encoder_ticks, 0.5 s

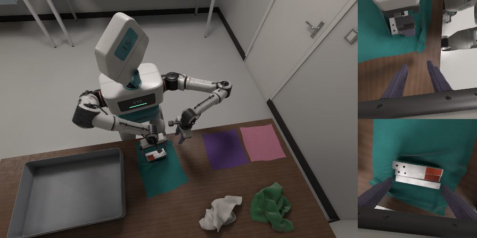R joints 131 -2 -126 106 131 -51 77, 352 20 834, 0 0 -100, 3 -100 0, 128. L joints 102 57 -88 126 106 -88 -20, 346 182 887, -3 -14 -99, -100 1 3, 51. Torso joints 248. Base. Camera 752 -38 1888, -46 23 -86, 35 93 6
3543,2029,611,3251,3539,1463,2920,128,3205,2699,1042,3485,3254,1041,1815,51,248,0,0,2048

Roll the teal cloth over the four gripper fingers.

3531,2021,602,3253,3526,1479,2929,128,3205,2699,1042,3485,3254,1041,1815,51,248,0,0,2048
